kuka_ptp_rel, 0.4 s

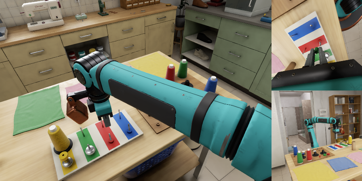R joints -4 -21 114 -1 86 -59, 443 23 119, 0 -2 -100, -89 45 -1, 15. Camera 68 211 579, 58 -53 -63, -71 -71 -6

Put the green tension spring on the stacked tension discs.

PTP_REL {A1 -8.16, A2 1.44, A3 0.12, A4 -0.23, A5 -1.61, A6 6.78}
GRIP(8.6)
